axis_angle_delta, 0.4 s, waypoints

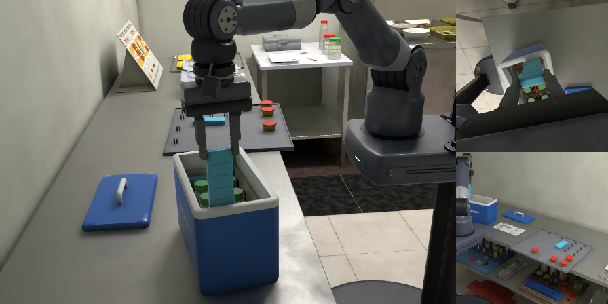R 530 425 294, 0 0 -100, 98 20 0, 46. Base. Camera 541 1224 629, -3 -92 -39, -100 5 -4

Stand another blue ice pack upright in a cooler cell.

position: 0.2 -0.9 -0.6; rotation: 0.94 0.33 0.00 0.2; gripper: 4.3
base: 0.0 0.0 0.0
